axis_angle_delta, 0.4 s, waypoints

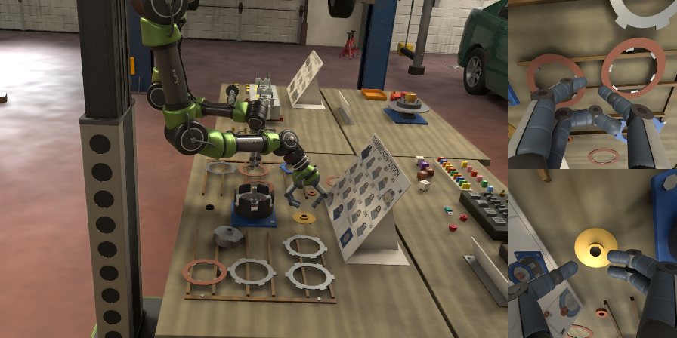R 530 -51 864, 9 -2 -100, -96 25 -9, 37, tips 0 -28 129, 12 27 130, -12 27 130. L 367 234 891, 0 0 -100, 15 99 0, 0, tips 0 17 146, 12 -16 147, -12 22 97. Base. Camera 296 -1569 1650, 3 92 -40, 100 -1 5

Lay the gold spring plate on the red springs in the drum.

right position: -0.2 0.0 -3.7; gripper: 3.8; thumb: 0.0 0.0 0.0; index: 0.0 0.0 0.0; middle: 0.0 0.0 0.0
left position: 0.0 0.0 0.0; thumb: 0.0 0.0 0.0; index: 0.0 0.1 0.0; middle: 0.0 -0.1 -0.1
base: 0.0 0.0 0.0
